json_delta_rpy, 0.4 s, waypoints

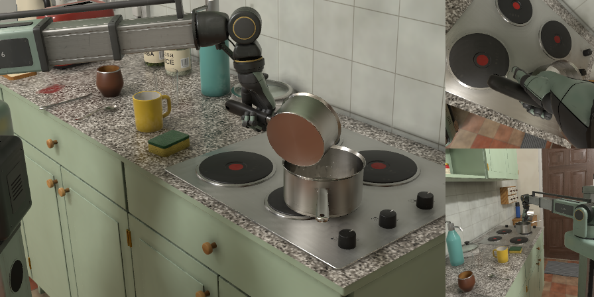R 60 -656 1047, -44 40 -80, 43 -69 -58, 0, tips 64 96 79, 21 47 84, 5 41 75, -12 42 72. Camera -1401 -820 1672, 90 12 -41, 12 -99 -4

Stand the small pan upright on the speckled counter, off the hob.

{"arm": {"position": {"x": 23.1, "y": 11.0, "z": 5.0}, "rotation": {"roll": -7.1, "pitch": -15.0, "yaw": 2.3}, "thumb": {"thumb_x": 0.2, "thumb_y": -0.7, "thumb_z": 0.8}, "index": {"index_x": 0.3, "index_y": 0.6, "index_z": -3.0}, "middle": {"middle_x": 0.1, "middle_y": 0.4, "middle_z": -2.6}, "ring": {"ring_x": 0.2, "ring_y": -0.7, "ring_z": -2.2}}}
